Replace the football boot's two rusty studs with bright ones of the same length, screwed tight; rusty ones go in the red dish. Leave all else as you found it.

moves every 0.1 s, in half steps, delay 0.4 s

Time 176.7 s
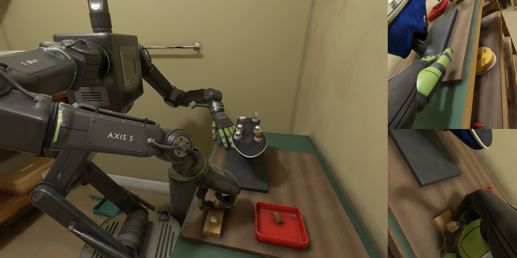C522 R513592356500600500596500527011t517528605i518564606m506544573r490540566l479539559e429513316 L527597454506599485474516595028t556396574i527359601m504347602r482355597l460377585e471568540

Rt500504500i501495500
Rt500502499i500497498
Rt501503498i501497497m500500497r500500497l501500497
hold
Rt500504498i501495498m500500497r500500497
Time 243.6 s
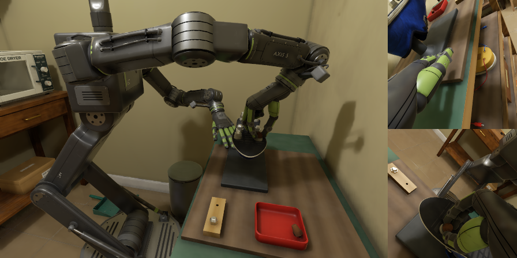C522 R543556386498600500400498504009t514534624i524559626m506557624r490543556l478542551e500497369 L527598454506599485474516595029t556396574i526359600m504346601r482355597l460377585e471568540

R501494498500556500500t501494499i500507499m500507500r500499502l500499501 Lm500524520
R499490497501584498500t501494500m500508501e477494447
R499490497501604498500t501497500r500500505l501498505e462486424
R497492497500612500500r500499503l501499503e447492408
R498496499502614501500r500498507l501498506e434500401
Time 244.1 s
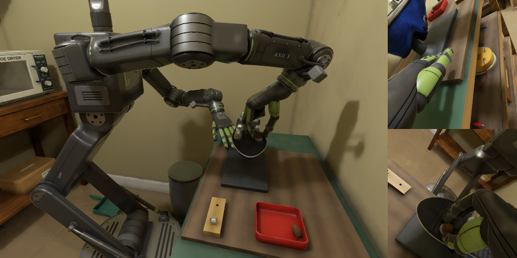C522 R544556386499600500404499528017t514530624i523563625m506561624r490543556l478542551e499498366 L527598454506599485474516595029t556396574i526359600m504346601r482355597l460377585e471568540

R498496499503614499500r500499505 Li500501500
R498496499501614498500r500499505l500499504
R497496501501612498500e419476430 Lm501524520
R499498502501606498500 Li501495494
R499498504501592498500e443464469
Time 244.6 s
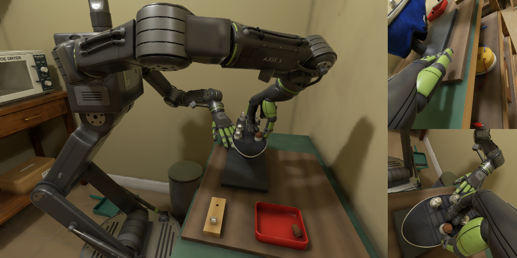C522 R543555385499600499474501597025t515527624i523567625m506567625r490540564l479539558e484496342 L527598454506599485474516595028t556396574i526360601m504346602r482355597l460377585e471568540

R499498504503580499500
R499496504503572499500e472446500
R499498502501562498500
R499498502500556500500
R497500501499552502500e500448528
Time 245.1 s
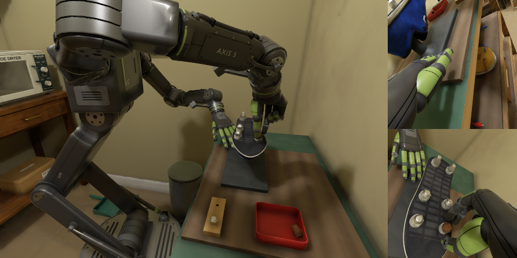C522 R543555385499600499562501578025t515527624i523567625m506567625r490540566l478539559e467488330 L527598454506599485474516595028t556396574i526360601m504346602r482355597l460377585e471568540

R499498504500552500500e502470518
R499500504500558500500e507500505
R500500500500564500500e514522497 Lm501525520
R503498499500568500500e522534498
R502498501500580500500e538540507
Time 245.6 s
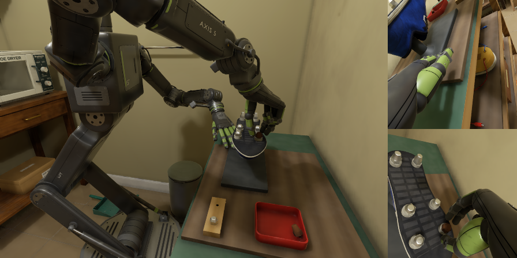C522 R543555386500600499593501536025t515527624i523567625m506567625r490540566l478539559e465474335 L527598454506599485474516595029t556396574i526359601m504346602r482355597l460377585e471568540

R501500503500598500500e558536528
R501500503500610500500
R501500503500612500500
R500498504500614500500e569492585 Lm501524519
R499500504499614502500
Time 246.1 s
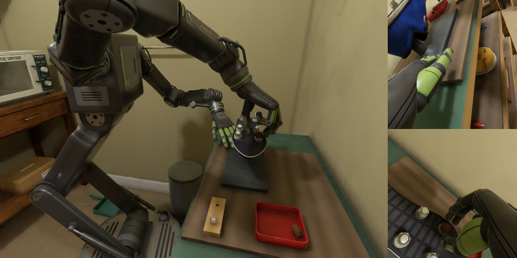C522 R543554385499600499593500464025t515527624i523567625m506567625r490540566l478539559e474483337 L527597454506599485474516595028t556396574i526359601m504347602r482355597l460377585e471568540

R499500502499614502500e554502584
R499500502499614502500
R501500503500614500500 Lm500524520
R500508500500612500500e532522557
R498510499500596500500e523514547
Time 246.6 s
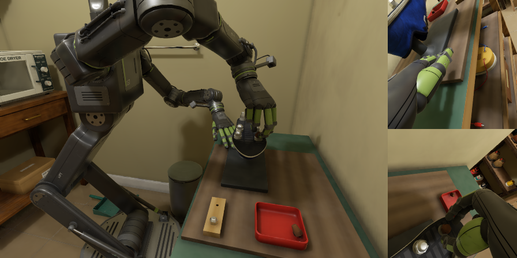C522 R543555386500600500524500403025t515527624i523567625m506567625r490540566l478539559e488482353 L527597454506599485474516595028t556396574i526359600m505347602r482355597l460377585e471568539

R500504500500570500500e514516526 Lm500524520
R501504498500540500500
R501502498500516500500
hold
R498498499
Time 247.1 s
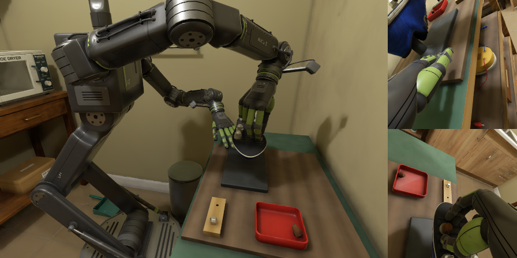C522 R543556386499600500429499430025t515527624i523567625m506567625r490540566l478539559e499488371 L527598454506599485474516595029t556396574i526359600m504346601r482355597l460377585e471568540

hold
hold
R501498498500498500500t500504500i500491500m500496500
Lm500525521
R498498499501496498500i500496500m500496500 Li500501500
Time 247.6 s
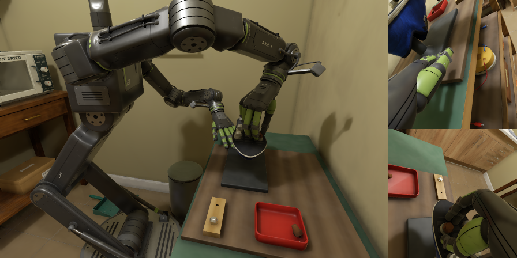C522 R543556386499600499424499435025t515527624i523567625m506567625r490540566l478539559e499489371 L527598454506599485474516595029t556396574i526359600m504346601r482355597l460377585e471568540

R498498499501494498500t500503500i500498500m500496500
R498498499500488500500t500503500i500501500m500496500
R500500500500476500500t500503500 Li501495494m501525521
R500500500500452500500t500503499i500499499m500500499
R498498499500428500500t500508497i499495498m500498498r500501498l501501498
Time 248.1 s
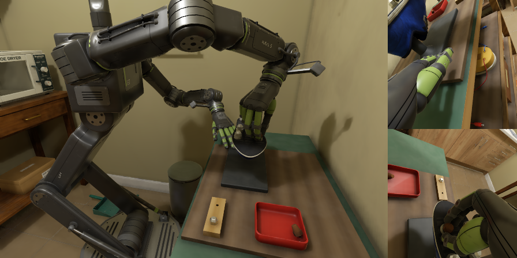C522 R543556386500600500425499433016t515530624i524560625m506563625r490540566l478539559e499489371 L527598454506599485474516595028t556396574i526361602m504346602r482355597l460377585e471568540

R497498497500408500500t501513496i499492498m500495498r500500497e477466470 Li500496495
R499498497500394500500t501514496i499492498m500494498l501501497
R499498497500386500500t501511496i499493498m500495498r500500497
R499498497500384500500t501513496i499493498r500500497l500500498 Lm500524520
R499498497500384500500l500500498e446502414
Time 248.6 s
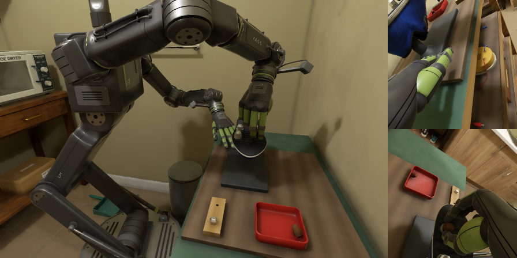C522 R543557386499600500462499408012t516534623i524561625m506560624r490540565l479539558e497486368 L527598454506599485474516595029t556396574i527360601m505346602r482355597l460377585e471568540

R501498498500386500500r500500497l500500498
R502498501501384498500t498508498m500499500l500501498 Lm501525520
R502498501501386498500t498509497i498491497r500501497l500501498e427540414
R502498501500398500500t499510497i498490497l500501498
R500498500500408500500t500509497i498491497r500501498l500501498
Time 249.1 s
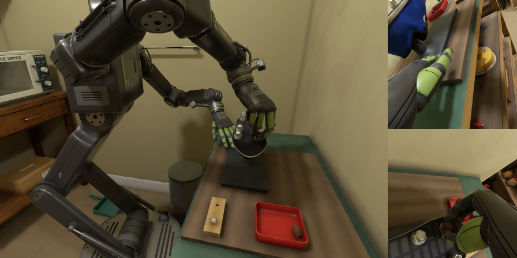C522 R543557385499600499571500430008t517535623i525561626m506556623r490540560l479540555e482481346 L527597454506599485474516595029t556396574i526359600m504346602r482355597l460377585e471568539

R500498500500416500500t500511497i498490497m500499500
R499498502500424500500t501511496r500501499
R499498502500430500500t501513495i498489496m500497499
R499498502500432500500r499501499 Lm501523519
R499498502500432500500i497488496r499501499e505546493
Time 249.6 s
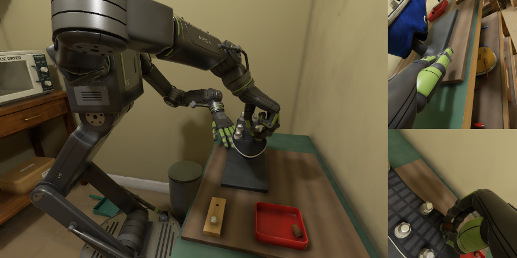C522 R543556385500600499599501516009t515535624i524560626m506557624r490541557l478542552e466490329 L527597454506599484474517595028t556396574i526359600m504347603r482355597l460377585e471568540

R499498502500428500500
R497498501500426500500 Lm500523519
R499498502500420500500
R499498502500410500500
R497498501500402500500 Li500501500
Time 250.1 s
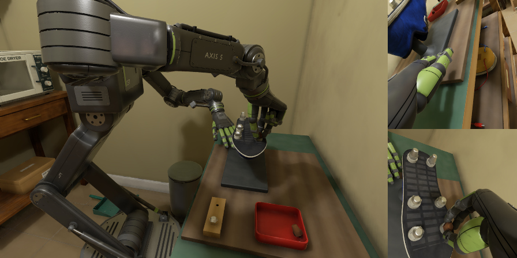C522 R543557385499600499573501568008t515535623i524560626m506556623r490542556l478542551e465496327 L527597454506599484474517595028t556396574i526359600m505347602r482355597l460377585e471568540

R497498501498392499500 Lm500523519
R497498501498386499500e583504582
R497498501500384500500t502510497i498489496m500499500 Li501495494
R498498499498388499500t502509497i499490496m500500501
R496498499498402499500t502508498i499491497m500501501e552494583
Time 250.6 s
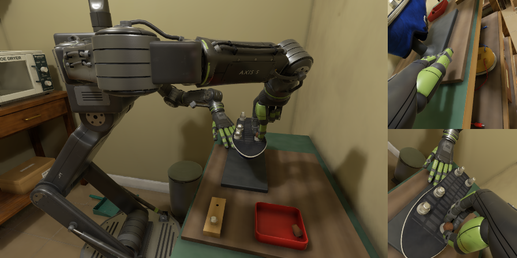C522 R544556386500600500488500599008t515535623i524560626m506556624r490542556l478542551e481505338 L527597454506599484474517595027t556396574i526362603m505347602r482355597l460377585e471568540

R496498499497414501500t501509498 Le512498491
R498500499497420501500t501510497i498491497e529472566 Lm500523519
R499500497498424499500t502512496m501500500e520458554 Li500497496
R499500497500440500500e511466540
R499500497500468500500t502513496i498490496m500499500
